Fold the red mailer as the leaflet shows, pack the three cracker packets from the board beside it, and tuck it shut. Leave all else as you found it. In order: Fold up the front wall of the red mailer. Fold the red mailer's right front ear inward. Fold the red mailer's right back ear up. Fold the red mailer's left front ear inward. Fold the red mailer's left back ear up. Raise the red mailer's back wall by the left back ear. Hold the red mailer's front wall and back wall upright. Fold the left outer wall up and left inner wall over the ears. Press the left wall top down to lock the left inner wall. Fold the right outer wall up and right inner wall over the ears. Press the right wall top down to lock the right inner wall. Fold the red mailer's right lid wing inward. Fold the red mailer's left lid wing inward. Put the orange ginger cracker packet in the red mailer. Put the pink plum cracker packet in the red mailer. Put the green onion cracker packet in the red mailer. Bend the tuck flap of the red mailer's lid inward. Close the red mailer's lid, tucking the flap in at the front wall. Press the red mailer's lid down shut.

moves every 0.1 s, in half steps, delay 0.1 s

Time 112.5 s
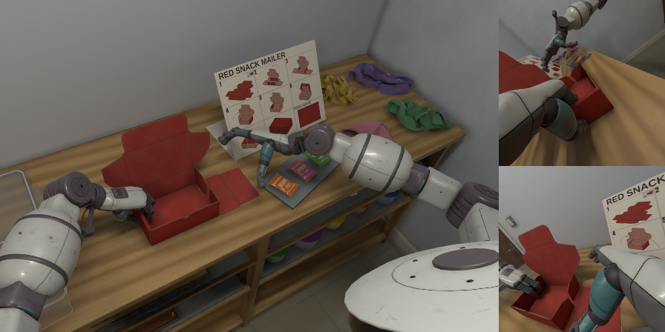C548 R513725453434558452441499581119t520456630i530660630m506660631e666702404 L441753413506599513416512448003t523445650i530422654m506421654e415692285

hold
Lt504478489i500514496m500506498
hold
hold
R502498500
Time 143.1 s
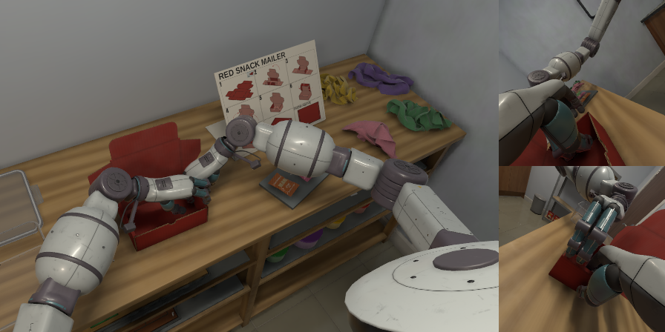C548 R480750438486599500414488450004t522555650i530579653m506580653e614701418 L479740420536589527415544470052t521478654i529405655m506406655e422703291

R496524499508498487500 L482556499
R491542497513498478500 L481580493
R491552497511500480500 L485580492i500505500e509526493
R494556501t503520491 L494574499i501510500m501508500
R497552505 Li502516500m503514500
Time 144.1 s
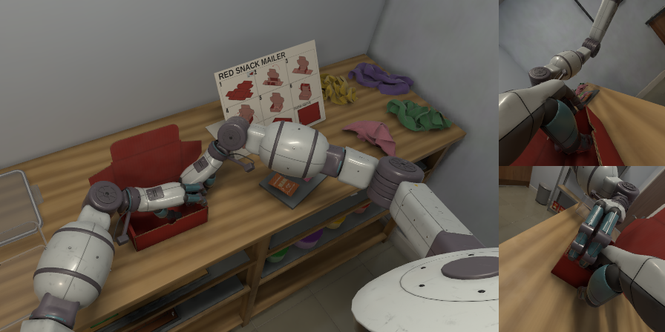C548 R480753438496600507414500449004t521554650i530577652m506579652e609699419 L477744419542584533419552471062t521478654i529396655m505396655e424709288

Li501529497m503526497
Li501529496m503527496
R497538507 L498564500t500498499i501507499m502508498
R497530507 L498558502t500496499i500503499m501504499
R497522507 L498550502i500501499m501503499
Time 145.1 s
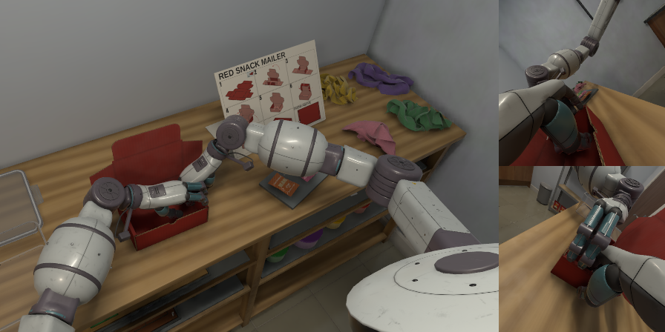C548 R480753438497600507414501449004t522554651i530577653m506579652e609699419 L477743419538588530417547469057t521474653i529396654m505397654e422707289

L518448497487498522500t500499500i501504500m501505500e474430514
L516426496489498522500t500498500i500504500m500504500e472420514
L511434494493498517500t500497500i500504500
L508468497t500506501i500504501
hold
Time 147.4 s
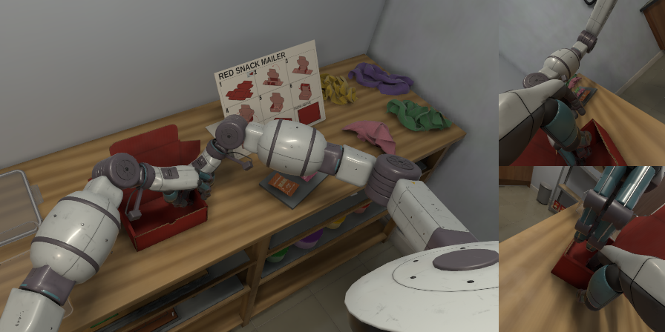C548 R480753438497600507414501449028t521539652i530585653m506590653e609698419 L480730418524594524412531465038t522470653i530413654m506410654e418693292

Ri500524501m500507501
Rt500494501i500521501m500502500
Ri500515500m500499500
Rm500498500
Ri500505500m500497500 L493500497498498500500
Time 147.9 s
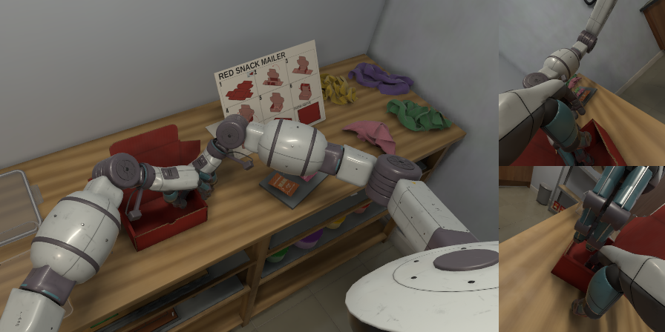C548 R480753438497600507414501449057t521524653i530607654m506595654e609698419 L480730418524594524412531465040t521472653i530411654m506411654e418693292

Ri500502501 L480494487498492502500
R500494500i500498501m500497500 L468488479499488504500
R500464500i500495501e500472510 L463486473497486507500
R498432500i500492501m500499500 L464488475495486507500
R498414500i500490500 L461494484494486511500
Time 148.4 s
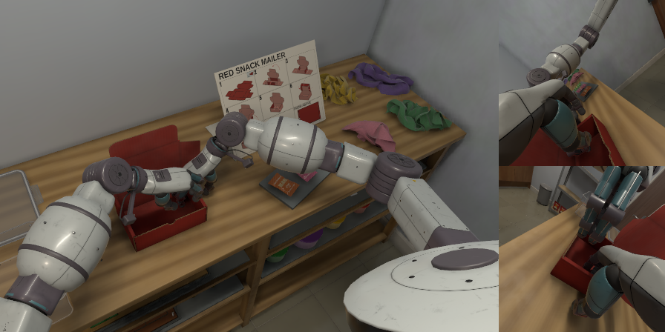C548 R479745438497600507414501449054t521524653i530605655m506592654e609694421 L472728413518596523414527456040t521472653i530411654m506411654e413689284

R508426501498506500500i500491500 L461506494491488518500
R521434507497516505500i500493499 L463516508488492524500e495462519
R536450513497526507500 L466530517486494526500e501466532
R542464512497530509500i500497500 L471542519486496524500e505478536
R542474512495532509500i500497500 L478556514489498520500e509496529
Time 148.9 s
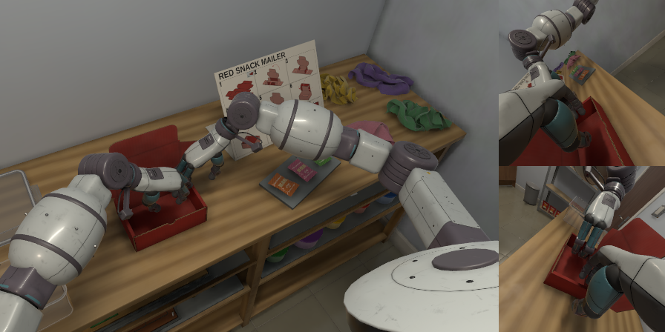C548 R485730440495600506407497464049t521524653i530595654m506592654e620689422 L462733415497599514415505448040t521472653i530411654m506411654e413681288

R542478510495532509500i500497500 L487568506e508514513
R540478510497532509500 L496578501e509528503
R542480508497532509500 L498582498e510538498
R533480515493532509500 L500566500e508530499
R515482530485530510500 L502534500
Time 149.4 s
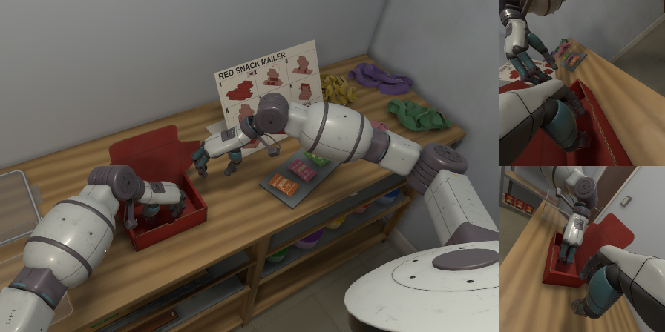C548 R495724442488599505401489492047t522524653i529592654m506592654e637687420 L460752415493599511415500447040t521472653i530411654m506411654e415688290

R500488542479528511500
R493490544477528510500
R493490544479528509500 L498502500
R494488541479526511500e502500500
R494488541479528511500
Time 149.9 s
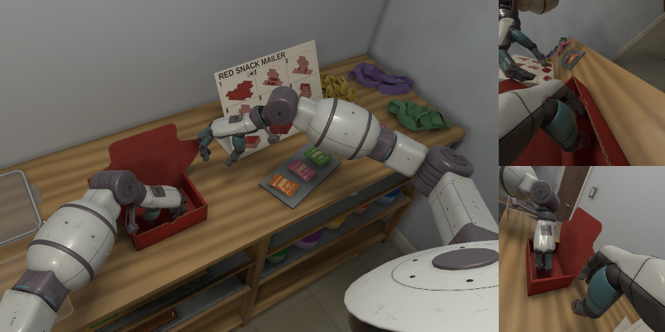C548 R494721453478597490404481520047t522524653i529592654m506592654e638689419 L460753415493599512415500447040t521472653i530411654m506411654e415688290

R495486543479528511500
R495490543479528509500
R492492542477526510500
R484494543477526512500
R477496546478526516500
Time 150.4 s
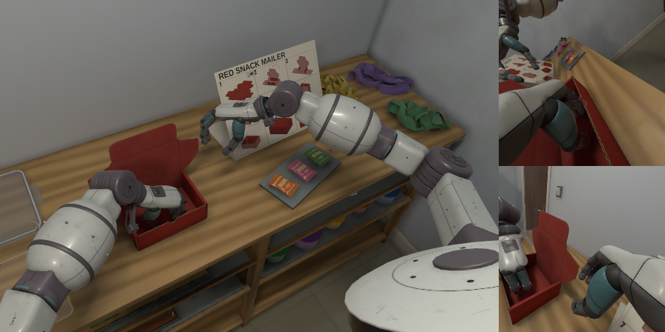C548 R491717463465591477414479547047t522524653i529592654m506592654e637690419 L460753415493599512415500447040t521472653i530411654m506411654e415688290

R463504548478522517500
R443516547481514519500
R425524540480506517500e421532498
R419534527478502514500e409528498
R425536510477498506500
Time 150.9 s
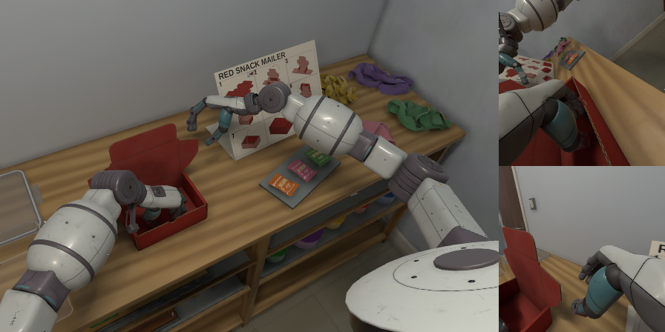C548 R476720474450579464423478560047t522524653i529592654m506592654e620697419 L460753415493599512415500447040t521472653i530411654m506411654e415688290

R435540488473492496500
R445538472472488490500
R450540467470486486500
R459532472476490488500
R477518485489494494500
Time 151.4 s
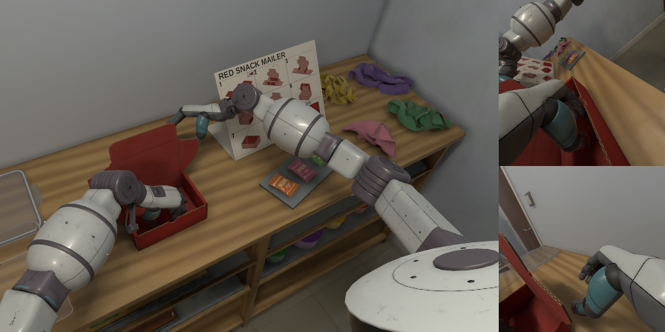C548 R462730467460570440417499555047t522524653i529592654m506592654e597699418 L460753415493599512415500447040t521472653i530411654m506411654e415688290

R495504497
R502498500500500500500
R502498500
hold
hold
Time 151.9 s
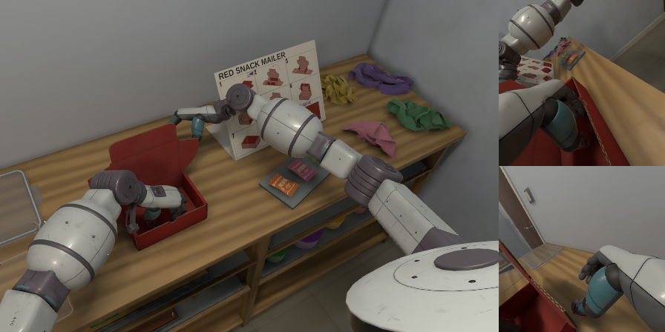C548 R461730467461569439416500554047t522524653i529592654m506592654e595699417 L460753415493599512415500447040t521472653i530411654m506411654e415688290

hold
L500498500
L500496500
hold
hold
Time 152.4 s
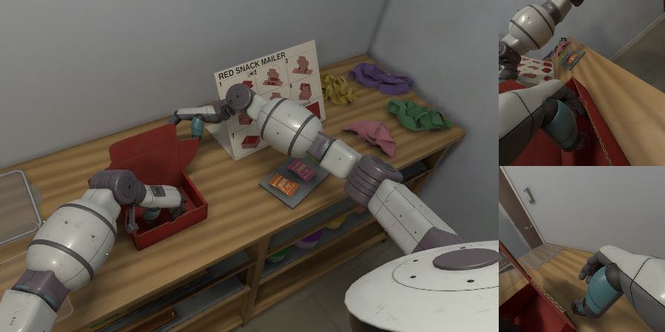C548 R461730467461569439416500554047t522524653i529592654m506592654e595699417 L460753415493599512415500447040t521472653i530411654m506411654e415688290

hold
L498514500500498500500
R502502500 L498528502500496500500
R511506492498500502500 L498536502500494500500
R522510486494500503500 L496536503
R526512484492504503500e546516499 L496540503
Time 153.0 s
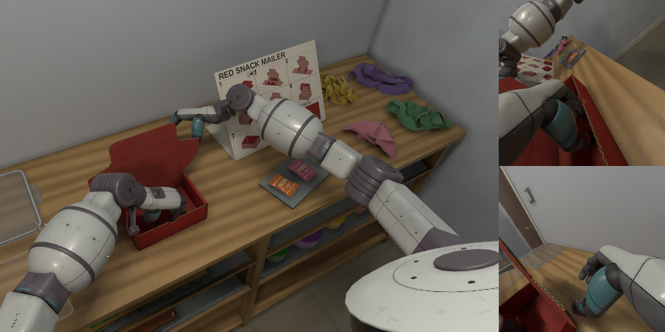C548 R464730465460568439416500554047t522524653i529592654m506592654e598701417 L460755416493599512417501445040t521472653i530413654m506411654e416690290

R523508488494506503500 Li500498501
R518506487494506503500 Li500497501
R516508485494506503500 Lt501496500i500499501m500501500
R509504493t499497500 Lt501493499i500501500m500502499
Rt500495500
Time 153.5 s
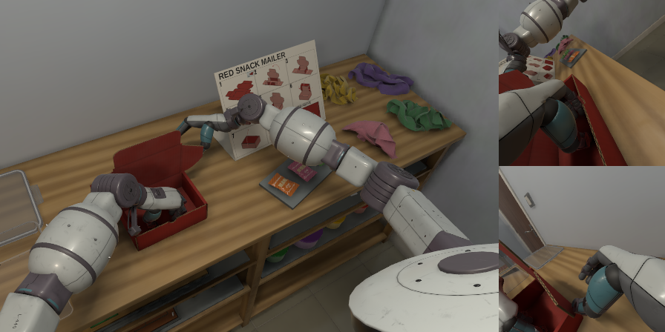C548 R469731461455565438419500559043t522528653i529592654m506592654e609704416 L460755416493599512417501445040t520473653i530413654m506412654e416690290

R496502503t500493500
hold
Rt500492501
Rt501492501
R500500498498506500500t501491501 Lt501492499i500503500m500501500
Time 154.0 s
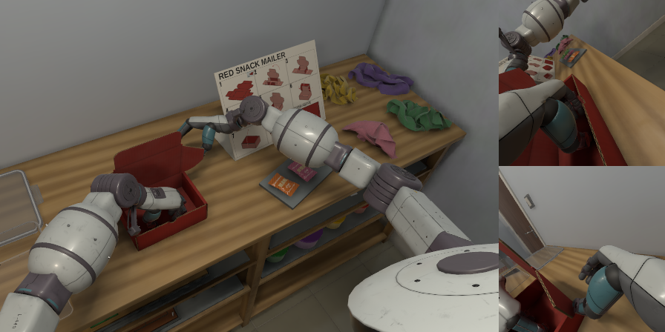C548 R469731460455564438419500559044t521527652i529592654m506592654e610704416 L460755416493599512417500445039t521473652i530413653m506413653e416690290

R507494483496514503500
R511486468496522503500t502491501
R506480459495528505500
R495478456495530505500t503493501
R485480454493532505500e553482504 L494538501
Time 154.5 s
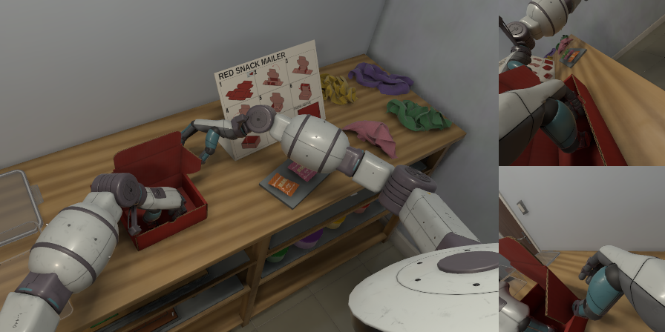C548 R471727454443562445430500572051t519521653i529592654m506592654e625704416 L460755416493599512417500445036t520471652i530414653m506414653e416690290

R475476457495528507500t504498501e533480505 Lt502496500i500501501
R470476464497520505500t503500501 Lm500499501
R466480477498510502500t503502500 Lt501498500i500500501
R464494491498504500500t502503500
R464502505t502504500 Lt501499501m500499500
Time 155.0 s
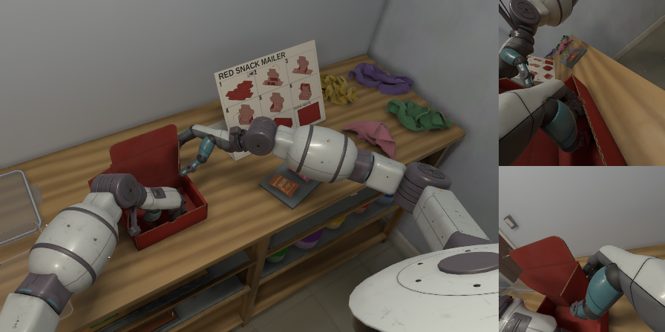C548 R465721444432558455444500583053t522519654i529592654m506592654e627702417 L460755416493599512417501445036t520470652i530414653m506413654e416690290

R465504511500500498500t502504500 Lt501500501i500499501
R471506511t502504500 Lt501501501
Rt501504500
hold
R495506507 Li500498501
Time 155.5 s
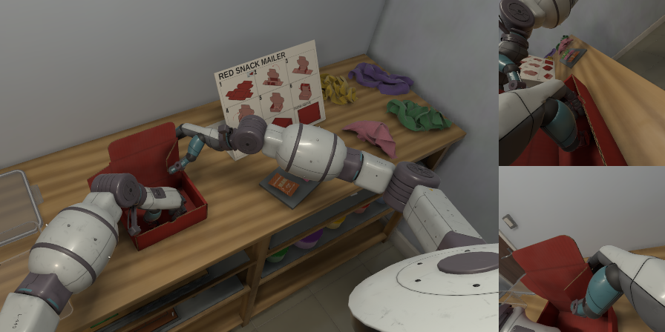C548 R459721445433558454444500583048t523524654i529592654m506592654e622702417 L460755416493599512417501445036t520470653i530414653m506412654e416690290

Rt500502499 Lm500499500
Rt499502499i501493501m499492501 Lt501502500
Ri502485497m500485495
Rt500514500i502485497m500485495 Lt501502501
Rt500514501i500485496m501486494 Lt501500501i500499501m500501500
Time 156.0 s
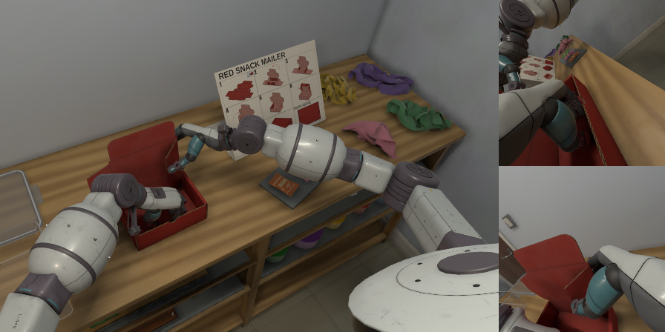C548 R459721445433558455444500583037t522525653i531582654m506581652e621702417 L460755416493599512417501445037t520470652i530414653m506411654e416690290

Ri499485495m501486493 Lt501499501i500500501
Ri499486494m501487493
Ri499486494m500487493 Lt501500500i500499501
Ri499486493m500488492 Lt501501500
Ri499487492m501488491
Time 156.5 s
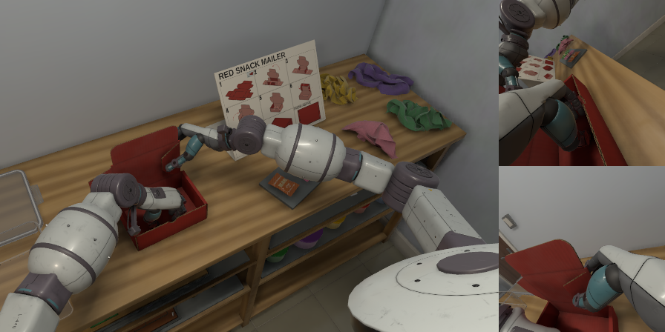C548 R459721445433558455444500583007t522535655i530561646m506563643e621702417 L460755416493599512417501445036t520470652i530414654m506412654e416690290

Ri499487492m501489491 Lt501502501
Rt501506499i499488492m502491493 Lm500499500
hold
hold
Ri499490492 Li500498501
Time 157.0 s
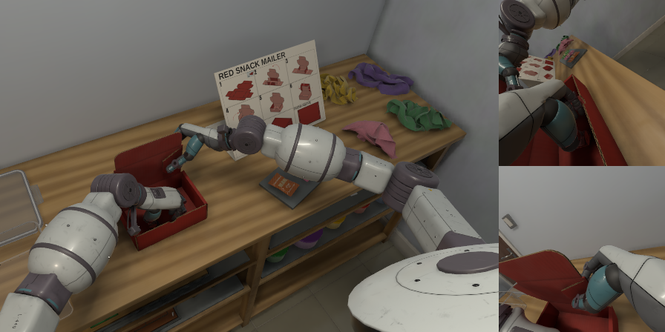C548 R459721445433558455444500583005t522530655i530553641m507558639e621702417 L460755416493599512417501445037t520470653i530414654m506412654e416690290

R501504506t501506499i499494495m500497497
R505504505t500501500i500499500m500499500 Lt501504500i500497501m500499500
R509504505t500501500i500502501m500501500 Lt501505501i500495501m500497501
R511504504t501500500 Lt501506501
R511504504t500499500i500501500m500501500 Lt501507501i500494501m500498500
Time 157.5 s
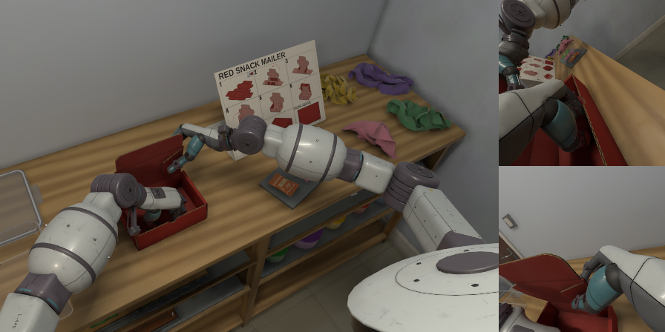C548 R460721445433558455444500583008t521528656i530554642m507559640e623702417 L460755416493599512417501445038t521470652i530414654m506410655e416690290

R509504503500500498500i500501500m500500499 Lt501508501i499493501
R509504503t500498499i501506502m500505502 Lt501509501i499492501
R509504503t500497498i501522509m500517508 Lt502510501i499491502
R509506503t500495497i502534510m500521509 Lt502511502i500490502
R507506503t500494498i500540509m501529510 Lt502512502i500489502
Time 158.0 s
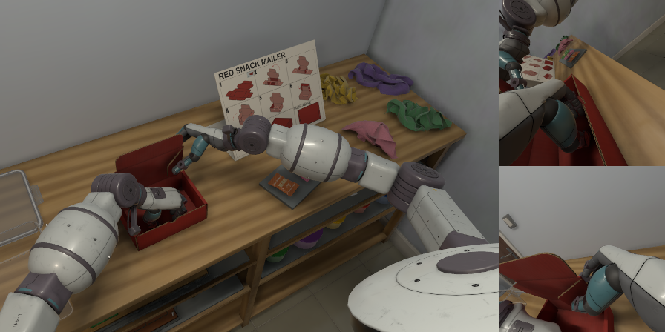C548 R463721445433559455444500583026t521524654i531569648m506572646e626702417 L460755416493599512416501445039t520471652i530414653m506409654e416690290

R507506503t501494498i499528504m501529507 Lt502513502i500487503
R505504503t501496498i498509501m500516504 Lt503514502i500486503
R505506503t501499498i499496500m499502501 Lt503515502i500485503
R505504503i499493500m499494500 Lt503514501i499484502
R513504508t501501501i500495500m499494500e518492501 Li499483502
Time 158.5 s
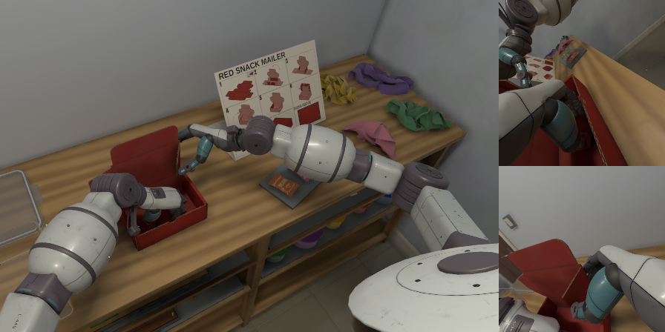C548 R466721444433559455444500583059t521518651i530598655m506599655e628701417 L460755416493599512416501445043t521474653i530413654m506409654e416690290

R531504517t501501501e533488501 Lt502513501i499483502
R544504534500500500500t500502502e540486500 L496538501i500483502
R545502546502498500500t500503501 L498534500498498502500t502508501
R540498548508494499500t499502501 L498528502t501500500i501496500
R532494536518486499500 L498522502t501491499i501505499m500502500
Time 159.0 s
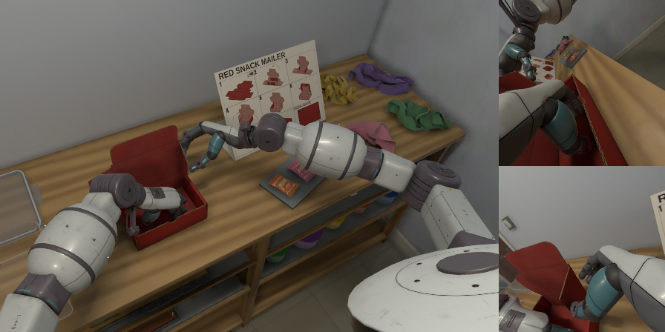C548 R475720451433560455444499583053t522521653i530594655m506594655e636698417 L460755416494599512417501445056t521484654i529405655m506409654e416690290

R525488520526480498500 L498516502t501484498i500511498m500503499
R520486511530476497500 L500504502t501477497i500515498m500505499
R519486507530476497500 L498482500t501481497i500515498m500504499e494482501
R518490501530474499500 L498444498t499506501i500497501m500497501e490466500
R520490497528474500500 L498410498e487456496
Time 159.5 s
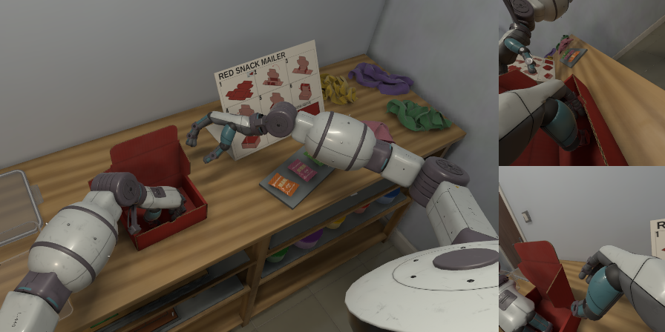C548 R482717455442571460429481568053t521521653i530594655m506594655e639696417 L460752416493599511417500444026t523462651i530418653m506413653e415687290

R521494491526472500500 L493402493500498500500e487456492
R518500487526472500500 L479418485500492498500e484464476
R514506484524470500500 L450446467501480494500e478476447
R511506480524468500500 L428472452500472490500e476486421
R512510474522468501500 L415484444502470490500e476490409
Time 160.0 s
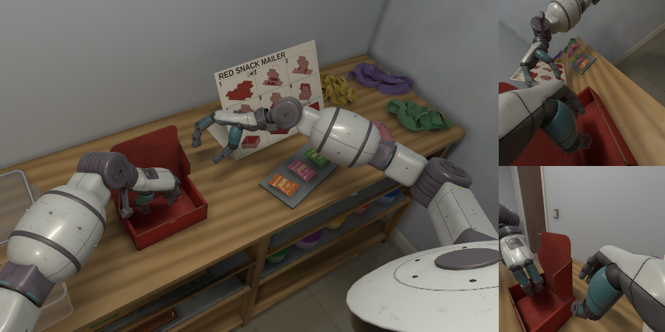C548 R487716453452580465415467542053t521521653i530594655m506594655e639697416 L453732412493599512423502437047t521476653i530408655m506409655e410678280

R512506474522468501500 L415484444502470490500e480488410
R514512474520468501500 L418490444502468490500e484490411
R512508476520468501500 L419486446503468491500
R512510474520468501500 L417488444503468491500
R512510474522466501500 L423486457502470488500
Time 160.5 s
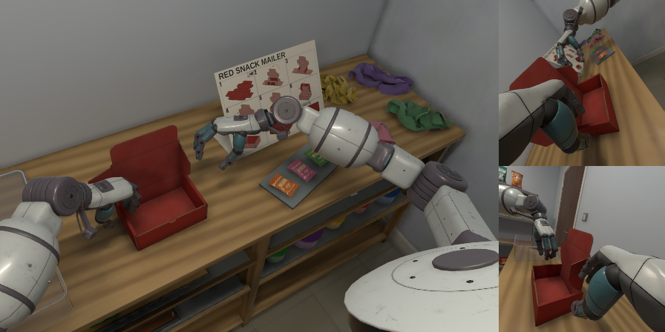C548 R491719446460587470408461509053t521521653i530594655m506594655e638700416 L431728397499599513444510418047t521476653i530408655m506409655e406675257

R512512472522466499500 L439490485501472482500
R512510476522468499500 L452488516501472478500
R512512476520468501500 L460490528499472478500e500498510
R512510476520468501500 L460490528499472478500e500496510
R510510470522468499500 L459488524500474476500
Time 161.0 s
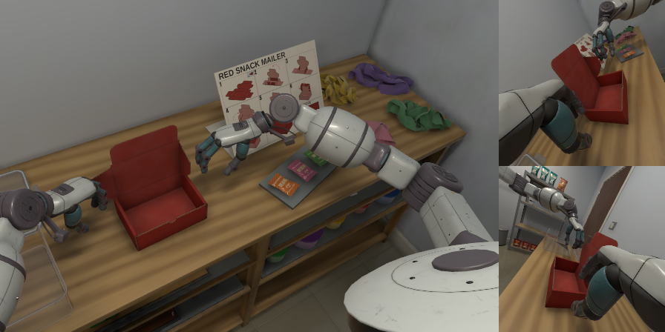C548 R494721439467592478411462474053t521521653i530594655m506594655e635701416 L417724397513598514470518406047t521476653i530408655m506409655e405675254

R503508467524468498500 L459488523502472475500
R488514463524470496500e475488508 L459490523503472477500
R466516461523476492500 L459488524503472477500
R433518458522488486500 L460488526500474476500
R406524454520498485500 L460494530502474475500
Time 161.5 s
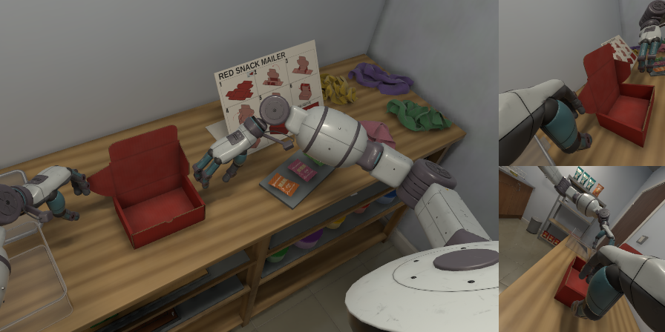C548 R491725431475596491420474446053t521521653i530594655m506594655e626699418 L408720404530593520498522402047t521476653i530408655m506409655e406676257

R394522454520502483500e399482514 L462498540504476473500
R394522454518502483500e394478510 L466506552506478473500
R396522455518502485500e391478503 L477512572508484474500
R411534463516502487500e406488494 L491520584510492476500
R443558474513502492500e440508489 L507528586506498475500
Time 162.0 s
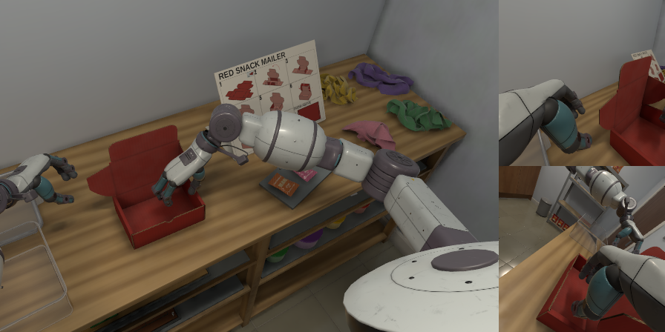C548 R465731420490599507418496444053t521521653i530594655m506594655e599694420 L400721418547583530521523405047t521476653i530408655m506409655e409683270

R474582488e476528486 L521538574496502474500
R493590497 L537534557486508476500
R502574502 L549532541479512479500
R504542499 L553536530477514479500
R500512498 L544530524479512483500e525494567
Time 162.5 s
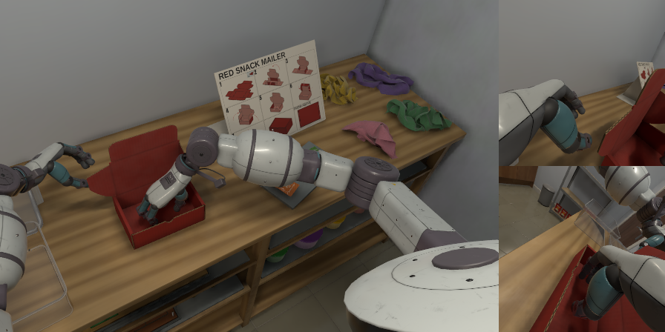C548 R460750418492599511417500444052t521521653i530594655m506594655e595701416 L409729433566573519519509402047t521476653i530408655m506409655e417688293

L524516512488506490500
hold
hold
hold
hold
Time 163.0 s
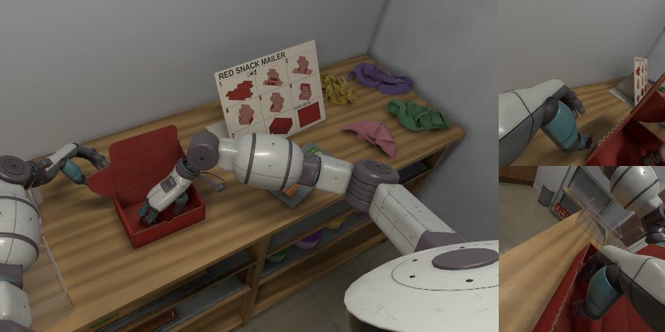C548 R460750417492599512417500444052t521521653i530594655m506594655e595702416 L414732435571569512515501401047t521476653i530408655m506409655e418688298

hold
R502500502 L502504502
R502500502
hold
hold
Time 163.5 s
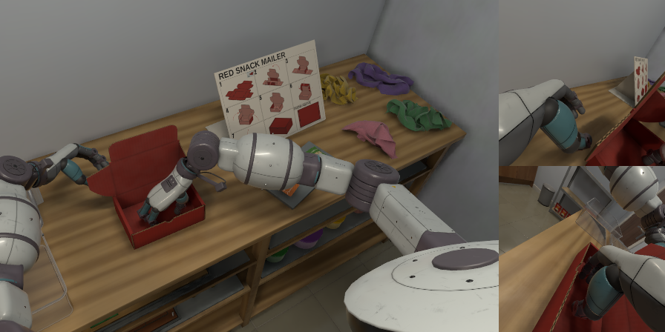C548 R460750418492599511417500444052t521521653i530594655m506594655e596702416 L414732435571569512516501401047t521476653i530408655m506409655e418688298

R498514500500504500500
R496528501500506500500 L500502498
R494538501500506498500 L496508488500502498500
R496536503502506498500 L495514479501502494500
R499538504 L496516474501500492500
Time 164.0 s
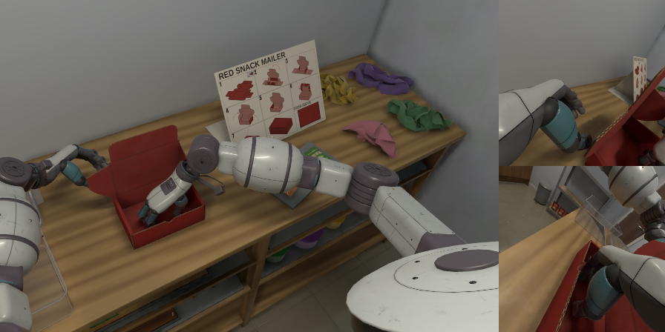C548 R459753417492599511415499448052t520520653i530592654m506594655e595703415 L414733433572568511515501401047t521476653i530408655m506409655e418689297

R499538506502502498500i499503501 L500514476501496492500
Rt502502501i499504502 L503508477499494494500
Ri499505502 L503506479499494494500
Rt503503501i499506502 L502502488
Ri499507501 L500504498500498498500t501505501
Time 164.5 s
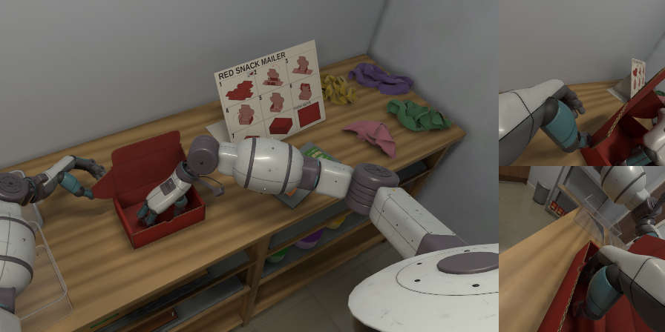C548 R459752417492599511415499448052t520520654i530591654m506594655e595704415 L416734426575564514519500402043t521472653i530408655m506409655e416692288

Rt503504500i499508501 Lt501506501
Lt501507501
Rt504503500i499509502 L498504502t501508501
L509498491502490498500
Rt504503500i499509502 L521490479501480494500t502509501
